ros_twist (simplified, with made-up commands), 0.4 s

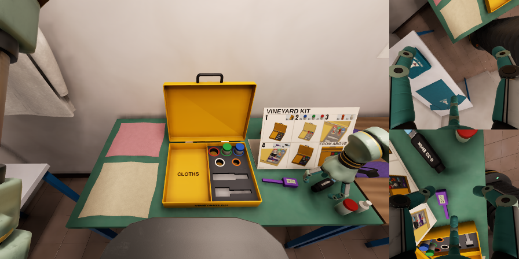R 380 -478 128, 0 1 -100, -71 70 0, 79, tips 0 -47 147, 41 24 146, -41 24 146. L 326 452 598, 0 0 -100, 0 -100 0, 142, tips 0 82 147, 71 -41 147, -71 -41 147. Base. Head 0 46. Camera 106 -2 708, 69 0 -72, 0 -100 0

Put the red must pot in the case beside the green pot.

right_twist: {linear: {x: -0.099, y: -0.202, z: -0.011}, angular: {x: -0.01, y: -0.01, z: 0.16}}
right_gripper: {position: 0.079}
right_thumb: {thumb_x: 0.000, thumb_y: 0.000, thumb_z: 0.000}
right_index: {index_x: 0.000, index_y: 0.000, index_z: 0.000}
right_middle: {middle_x: 0.000, middle_y: 0.000, middle_z: 0.000}
left_twist: {linear: {x: 0.000, y: 0.000, z: 0.000}, angular: {x: 0.00, y: 0.00, z: 0.00}}
left_gripper: {position: 0.142}
left_thumb: {thumb_x: 0.000, thumb_y: 0.000, thumb_z: 0.000}
left_index: {index_x: 0.000, index_y: 0.000, index_z: 0.000}
left_middle: {middle_x: 0.000, middle_y: 0.000, middle_z: 0.000}
cmd_vel: {linear: {x: 0.000, y: 0.000}, angular: {z: 0.000}}
head: {pan: 0.00, tilt: 0.00}
